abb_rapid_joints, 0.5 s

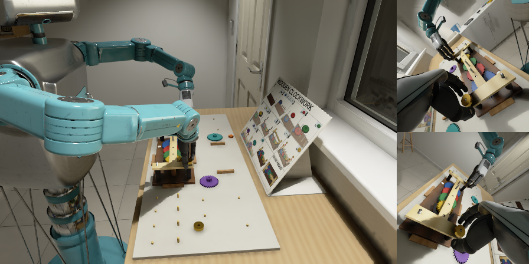R joints 101 45 -109 98 111 -41 -34, 489 -134 94, 0 -1 -100, 25 97 -1, 37, tips 15 21 124, 24 73 125, 6 73 125. L joints 94 45 -99 95 112 -50 -44, 488 138 95, 0 1 -100, -11 99 1, 37, tips 15 -20 124, 24 -72 126, 6 -73 125. Torso joints 322. Base. Camera 480 -863 564, 5 89 -45, 100 -6 -1
T_ROB_R: MoveAbsJ [100.8,44.7,-109.4,98.3,111.3,-40.9,-34.5], vmax, fine, tool0;
T_ROB_R: g_MoveTo 37.1;
T_ROB_R: Set_thumb [15.0,20.6,124.2];
T_ROB_R: Set_index [24.3,72.9,125.4];
T_ROB_R: Set_middle [6.4,72.6,125.0];
T_ROB_L: MoveAbsJ [93.6,44.8,-99.0,94.6,112.0,-50.2,-44.5], vmax, fine, tool0;
T_ROB_L: g_MoveTo 37.3;
T_ROB_L: Set_thumb [15.1,-20.2,124.3];
T_ROB_L: Set_index [24.2,-72.5,125.6];
T_ROB_L: Set_middle [6.0,-72.6,125.0];
Set_torso [322.3];
Set_base [0.0,0.0,0.0];

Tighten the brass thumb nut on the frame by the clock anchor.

T_ROB_R: MoveAbsJ [93.0,34.0,-97.8,76.5,126.4,-71.4,-81.8], vmax, fine, tool0;
T_ROB_R: Set_thumb [15.0,20.9,124.2];
T_ROB_R: Set_index [24.3,73.3,125.4];
T_ROB_R: Set_middle [6.4,72.7,125.0];
T_ROB_L: MoveAbsJ [104.5,47.9,-113.7,112.8,69.2,-37.7,30.4], vmax, fine, tool0;
T_ROB_L: g_MoveTo 37.4;
T_ROB_L: Set_thumb [15.2,-20.3,124.3];
T_ROB_L: Set_index [24.2,-72.3,125.6];
T_ROB_L: Set_middle [6.0,-72.4,125.0];
Set_torso [321.0];
Set_base [0.0,0.1,0.0];
